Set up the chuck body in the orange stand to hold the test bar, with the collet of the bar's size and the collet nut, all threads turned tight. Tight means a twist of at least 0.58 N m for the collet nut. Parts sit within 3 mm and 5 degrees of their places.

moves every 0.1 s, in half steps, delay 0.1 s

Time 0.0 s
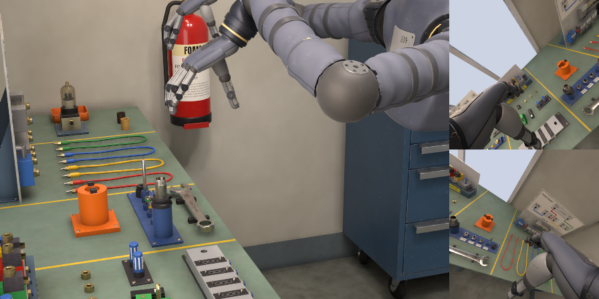C519 R477584701500600500401500488096t515488623i521606624m504606625r487607622l472604602e542580757 L486594593500600500599500512096t515512623i521394624m504394625r487393622l472396602e544573527

hold
B505500505
B518500519
L497502497 B533501535
R488506492 B542502544
R487506489 B541502541
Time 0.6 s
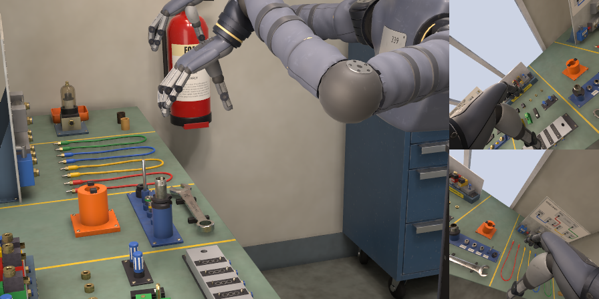C519 R460584686500600500402500479096t515488623i521606624m504606625r487607622l472604602e520580748 L479594580500600500598500521096t515512623i521394624m504394625r487393622l472396602e542573519

B530501529
B513500512
R521492513
L525488514
hold
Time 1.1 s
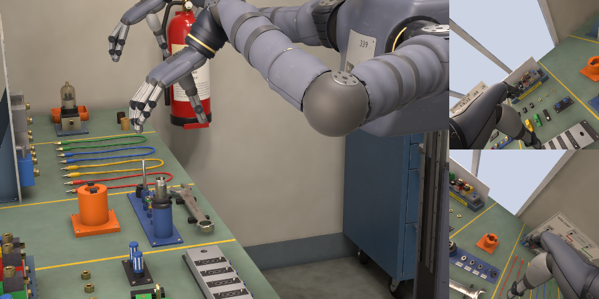C519 R450585677500600500404500474096t515488623i521606624m504606625r487607622l472604602e507580742 L474594572500600500596500526096t515512623i521394624m504394625r487393622l472396602e541572514

hold
hold
R481510494
hold
hold
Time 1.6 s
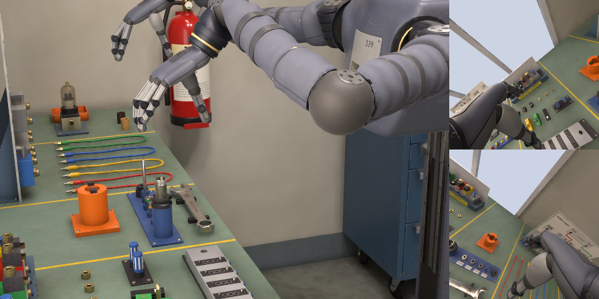C519 R449585676501600500404501474096t515488623i521606624m504606625r487607622l472604602e506580742 L473595571501600500596499526096t515512623i521394624m504394625r487393622l472396602e541573514

hold
hold
R494504494498500499500
R497504491494500498500
R503500484490502497500
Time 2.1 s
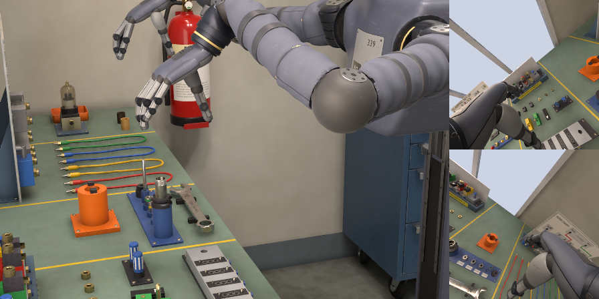C519 R450585675501600498404500474096t515488623i521606624m504606625r487607622l472604602e506581741 L474595571500600500596500526096t515512623i521394624m504394625r487393622l472396602e541573514

R506500475485504495500e498496499
R505502464479504493500e503494505
R503502457471506491500e504496506
R506502449466508487500e500498500
R510500442461508483500e501498503
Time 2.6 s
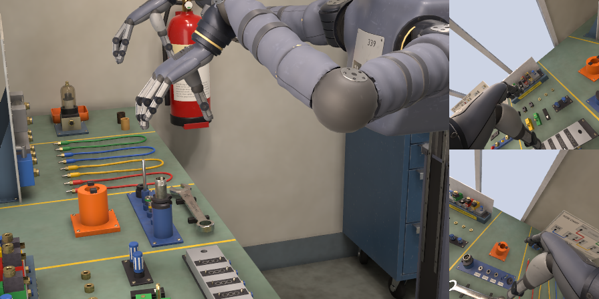C519 R451585664507597476402502478096t515488623i521606624m504606625r487607622l472604602e506580741 L474594572500600500596500526096t515512623i521394624m504394625r487393622l472396602e541573514

R515494435456510479500e501498503
R516490432450514473500e500498500
R519486428445516468500e503502503
R522480427442518458500e500498500
R524476426439518449500e501498503
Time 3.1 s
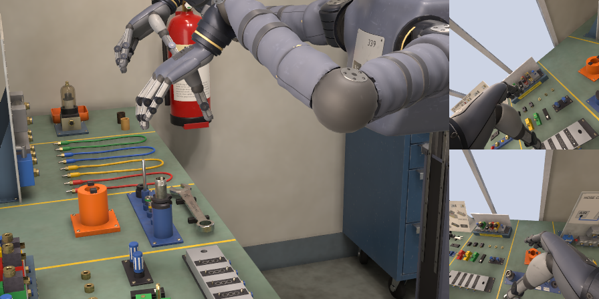C519 R457581643525570433403521486096t515488623i521606624m504606625r487607622l472604602e506579741 L474594572500600500596500526096t515512623i521394624m504394625r487393622l472396602e541573514

R525470428436520439500e500500500
R527464429431522427500e502506501
R528460433429520414500e502508501 L500500500
R526464441433518402500e497512495
R520472452439514398500e497518495
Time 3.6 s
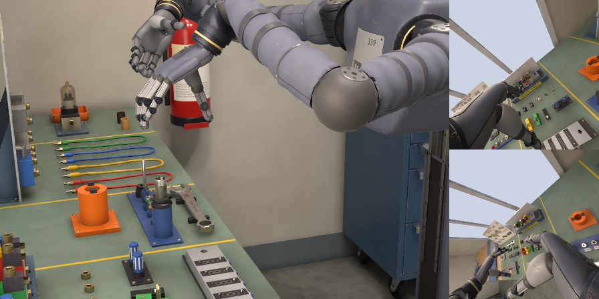C519 R464568624531492405435571473096t515488623i521606624m504606625r487607622l472604602e506581741 L475594572500600500596500526096t515512623i521394624m504394625r487393622l472396602e541573514

R515480461443510397500e497524491
R506486468447508397500e497524491
R498490474452506396500e495526488
R487496481456508395500e497528489
R473500487459510394500e496524486
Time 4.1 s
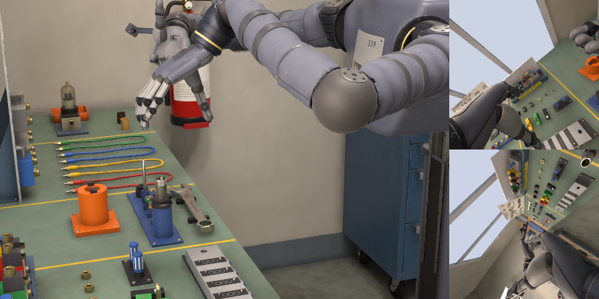C519 R462563616483438424511576436096t515488623i521606624m504606625r487607622l472604602e505587738 L474594572500600500596500526096t515512623i521394624m504394625r487393622l472396602e541573514

R459506491461514393500e494514487
R446514497464518391500
R439522501467520388500
R437532507468524386500
R440544510469528387500
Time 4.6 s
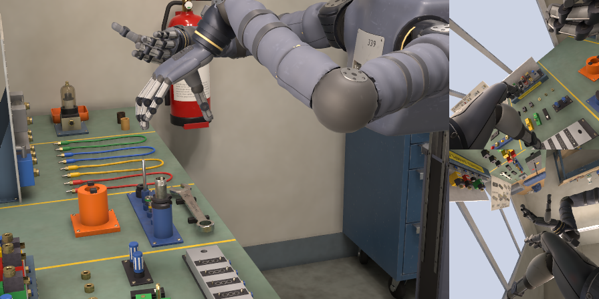C519 R445569617417471452546512412096t515488623i521606624m504606625r487607622l472604602e502589734 L474594572500600500596500526096t515512623i521394624m504394625r487393622l472396602e541573514

R451554514473530390500
R465558516476532393500
R480562517478534398500e487480489
R496562518480534405500e487480487
R511560518485536411500e487478487
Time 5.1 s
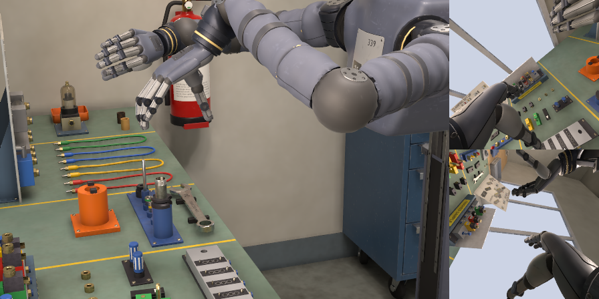C519 R436588622417551477502462408096t515488623i521606624m504606625r487607622l472604602e499585731 L474594572500600500596500526096t515512623i521394624m504394625r487393622l472396602e541573514

R522558518489536417500e489480490
R530550518493534426500e490482491
R536544518494532433500e491482489
R541538517498530441500e492482491
R541530517502528448500e492484491
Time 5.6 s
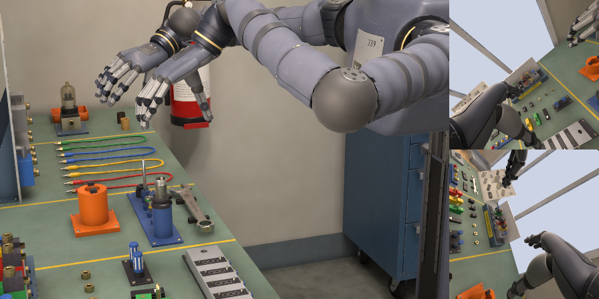C519 R447603627463592492449472419096t515488623i521606624m504606625r487607622l472604602e496580728 L474594572500600500596500526096t515512623i521394624m504394625r487393622l472396602e541573514

R539524517504526455500e494486494
R535520516504522461500e494486492
R530512512504518470500
R526508511504514476500
R518506508504510482500
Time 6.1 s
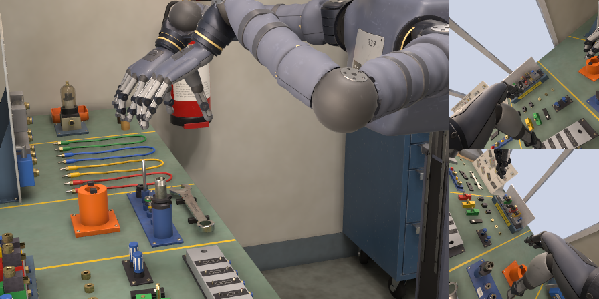C519 R457608632495600499428495430096t515488623i521606624m504606625r487607622l472604602e495577727 L474594572500600500596500526096t515512623i521394624m504394625r487393622l472396602e541573514

R511504506504506489500
R506500502
hold
R500500500500500500500
R500500500
hold
R501504498500498500500t500503501i500498501m500499500r500498500l500499501
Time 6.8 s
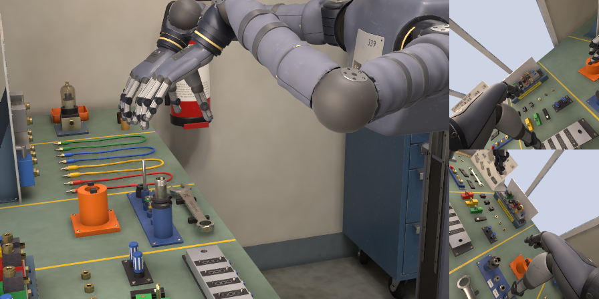C519 R459609632500600500426500433096t515488623i521606624m504606625r487607622l472604602e494577726 L474594572500600500596500526096t515512623i521394624m504394625r487393622l472396602e541573514

R501510496500494500500t500508502i500496501m500498500
R502518492500490500500t500502500i500499500m500499500r500496500l500497501
R503524490500488500500t500511503i500494502m500494501l500498501
R505526491500488500500t500501500i500497500m500497500r500497500l500500501
R505524491500488500500i500497500m500496500r500497500l500500501
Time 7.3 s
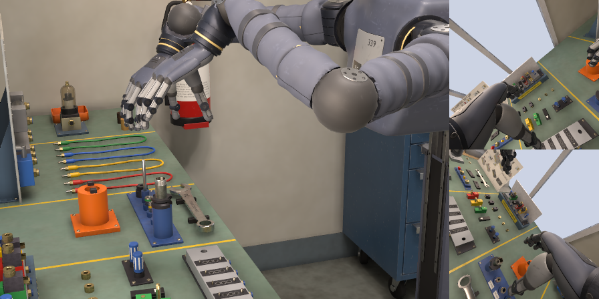C519 R459613631500600500432500427090t515496625i521601626m504602626r488602622l472602604e494579726 L474594572500600500596500526096t515512623i521394624m504394625r487393622l472396602e541573514

R503524490500486500500t500500499m500496499r500495500
R503526490498486499500m500496500l500497502
R505526491498486499500i500499498m500495500r500495500l500495503
R504526493500488500500i500499498m500496500l500498501
R503528490500488500500t500505499i500496498m500495500r500495500l501496502e500506500
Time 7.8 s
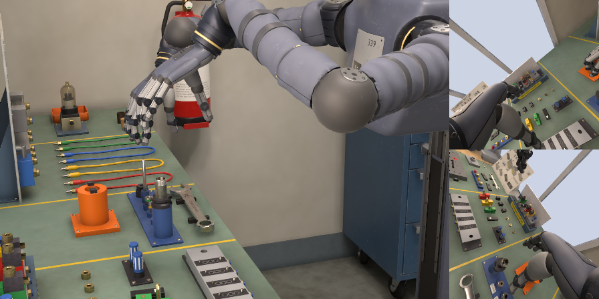C519 R460620628500600500442500419082t515498626i521594627m504596625r488596622l472598606e495583725 L474594572500600500596500526096t515512623i521394624m504394625r487393622l472396602e541573514

R503528490499486502500t500502500i500502500m500497500r500497500l500496502
R503528490499486502500t500514501i500495501m500493500r500496500l500494503
R503532490500486500500t500503500i500496500m500496500r500497500l500497501
R502538492500488500500t500504499i500493499m500495500r500495500l500496501
R504544493500488500500t500502500i500500499
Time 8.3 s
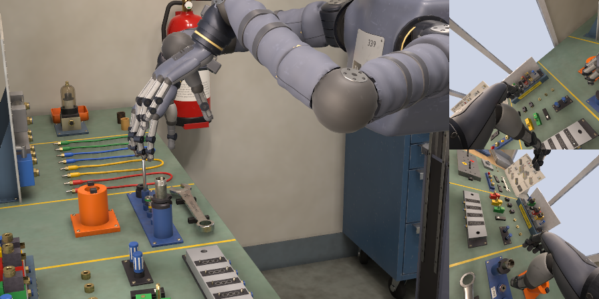C519 R461629625500600500452500412067t515506625i521589626m504588625r488590622l472592608e494586724 L474594572500600500596500526096t515512623i521394624m504394625r487393622l472396602e541573514

R504552495500488500500t500498499i500499500m500497500r500497500l500496501
R501558498500490500500t500501499i500497500r500498500
R500552500500492500500m500498500r500498500
R500536500t500502500i500499500
R500520500500498500500t500510500i500495500m500497500
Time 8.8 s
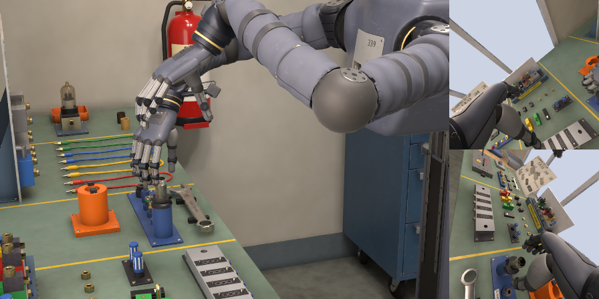C519 R461642625500600500461500408062t515508624i521585625m504585625r488585622l472587609e496592723 L474594572500600500596500526096t515512623i521394624m504394625r487393622l472396602e541573514

R500508500t500501500i500499500m499500500
Rt500499500m500501500
Rm500501500
hold
R500504500t500501500m500499500r500499500l500499500
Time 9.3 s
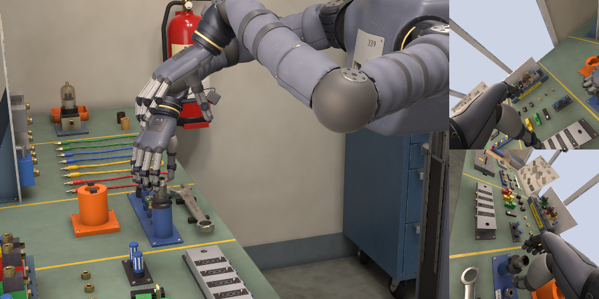C519 R461644625500600500461500408060t515509624i521584625m504584625r488585622l472587609e496592723 L474594572500600500596500526096t515512623i521394624m504394625r487393622l472396602e541573514

R500512500t500501500
R501526498t500503500i500498500r500497500l500497500
R501538498t500510500i500495500m500498500
R499540497t500507500i500493500m500492500r500493500l500494500
R498532499t500509500i500489500m500488500r500489500l500489500
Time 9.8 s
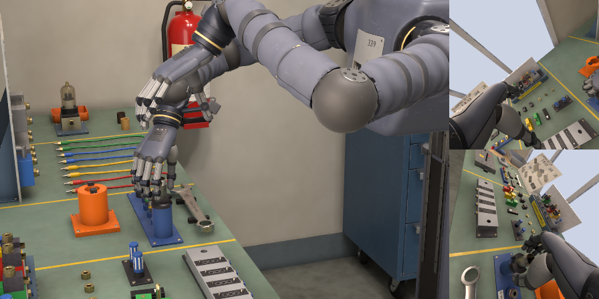C519 R461652624500600500461500408048t515517624i521579625m504581625r488581622l472582609e496596722 L474594572500600500596500526096t515512623i521394624m504394625r487393622l472396602e541573514

R500518500t500510498i500494499m500497499r500494500l500494500
Rt502524494i500489498m500496498r500496500l500497500
Rt503537487i500483495m500493497
R500502500i500481496m500490498
Rt504535487i499478494m501488497r500498500l500497500e498494499
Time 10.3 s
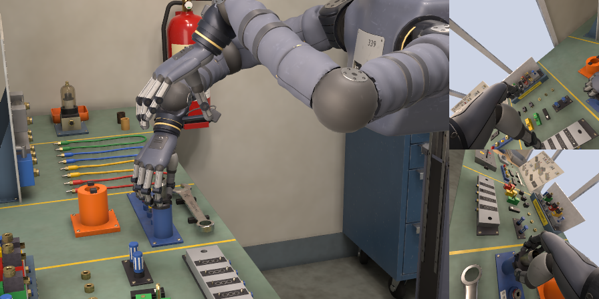C519 R461654624500600500461500408038t515523624i522575625m504576625r488573622l472575610e497597722 L475594572500600500596500526096t515512623i521394624m504394625r487393622l472396602e541573514

Ri499478495r500498500
Rt503532489i499479495
Rt502529491i499481496m500489498
R499496497t502526492i499484496m500491498
R499486497t502524493i499485497
R499466497t501519496i499487498m501493499
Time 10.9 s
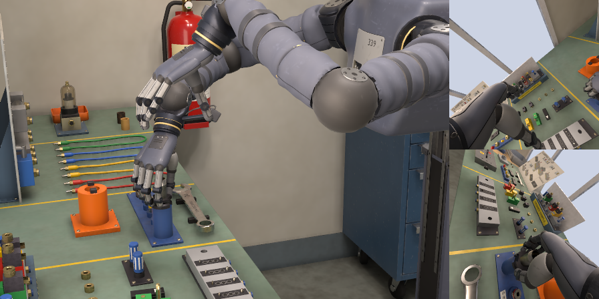C519 R461653624500600500461500408038t516522624i521575625m504576625r488571622l472573610e496596722 L474594572500600500596500526096t515512623i521394624m504394625r487393622l472396602e541573514

R500440500t501519495
R502428501
R502422501t501519496i499488498
R500434500
R500456500
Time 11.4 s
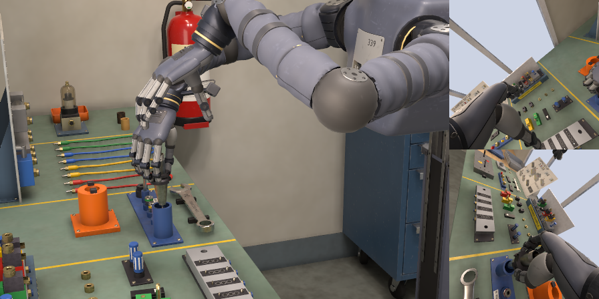C519 R461636624500600500461500408039t515522624i521575626m504577626r488571622l472573610e495589723 L474594571500600500596500526096t515512623i521394624m504394625r487393622l472396602e541573514

R500476500
hold
hold
Rt502518496m500493498
hold
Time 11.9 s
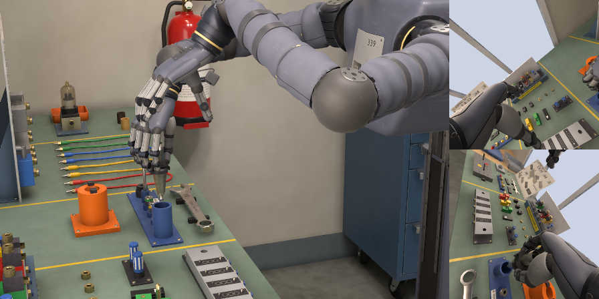C519 R461633624500600500461500408039t515522624i521575626m504577626r488571622l472573610e494588723 L474594572500600500596500526096t515512623i521394624m504394625r487393622l472396602e541573514

R497494501500502500500
R490490505500508500500
R476482509500516500500
R461472517500526500500e497480503
R451468520499532502500
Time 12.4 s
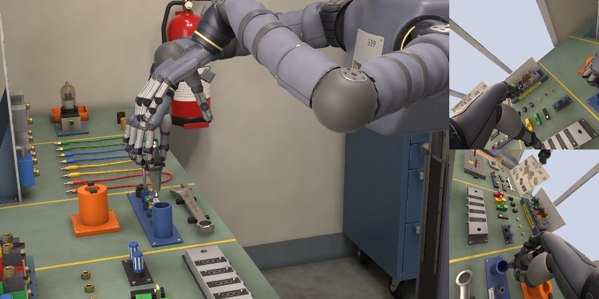C519 R456630626500600500451500413039t516522624i521575626m504576626r488571622l472573610e494586723 L474594572500600500596500526096t515512623i521394624m504394625r487393622l472396602e541573514

R446472523499536502500
R446480523500536500500
R446484523500536500500
R446490523500536500500
R446494523499536502500
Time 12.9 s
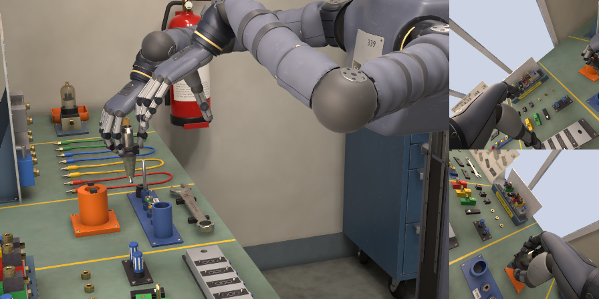C519 R441626633501600500424500435039t516522624i521575626m504576625r488571622l472573610e493584722 L474594572500600500596500526096t515512623i521394624m504394625r487393622l472396602e541573514

R446496523501536503500t500517496
R446496523502536501500
R447496521500536500500
R447498521499536502500
R453510521500534500500e492498480
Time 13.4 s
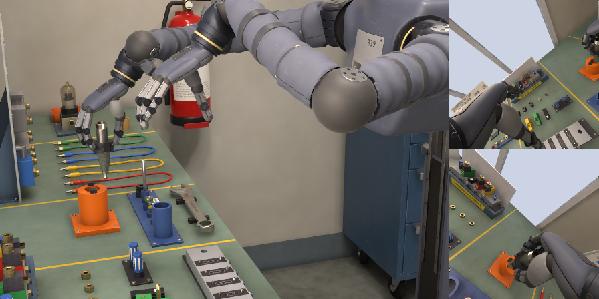C519 R426626639500600500407500464039t515522624i521575626m504576625r488571622l472573610e491584717 L474594572500600500596500526096t515512623i521394624m504394625r487393622l472396602e541573514

R463530515500532500500e492506479
R478548510502528501500e496518480
R491558503501522503500e501526485
R497550501499516502500e501522490
R502536501500510500500e501516492
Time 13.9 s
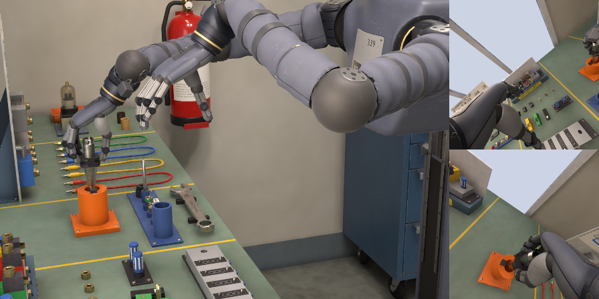C519 R420639641500600500401500487039t515522624i521575626m504576626r488571622l472573610e490588713 L474594572500600500596500526096t515512623i521394624m504394625r487393622l472396602e541573514

R503516499e500510494
Re499500497
R502496501
hold
hold
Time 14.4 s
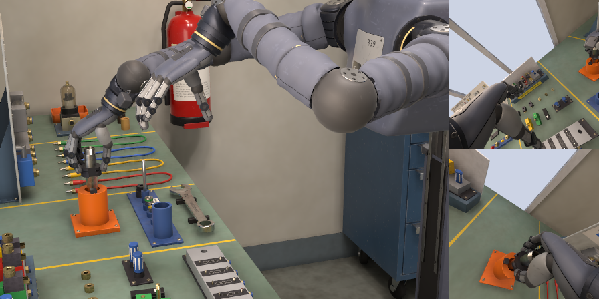C519 R420641641500600500401500489039t515522624i521575626m504576625r488571622l472573610e490589712 L474594571500600500596500526096t515512623i521394624m504394625r487393622l472396602e541573514

R500504500
R500512500
R499520497
R499524497
R500524500500502500500
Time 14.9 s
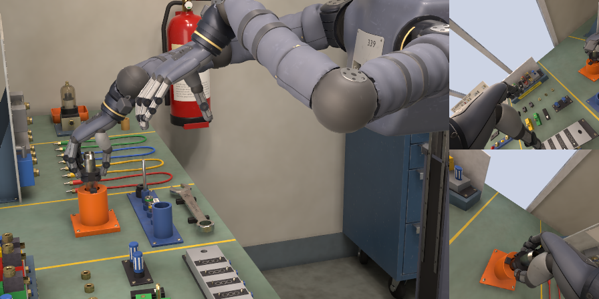C519 R420646641500600500401500489039t515522624i521575626m504576625r488571622l472573610e490591711 L474594572500600500596500526096t515512623i521394624m504394625r487393622l472396602e541573514

R502518501
R503512499
R502512501t501513497i499491498m501495498
R500506500t500504499i500497499m500498499
R500500500500498500500t500499500i500501500m500501500r500501500l500501500
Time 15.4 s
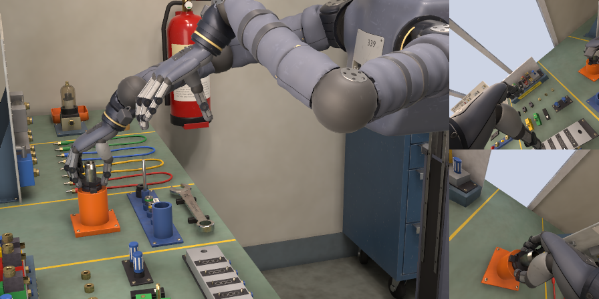C519 R420650641500600500401500490040t515521624i521575625m504576625r488571622l472573610e491593711 L474594572500600500596500526096t515512623i521394624m504394625r487393622l472396602e541573514

Rt500498500i500502500m500502500r500503500l500503500
Rt500498500i500504500m500504500r500504500l500504500
Rt500497500i500504500m500505500r500505500l500505500
Rt500491500i500507500m500507500r500510500l501508500
Ri500504500m500503500l501507500
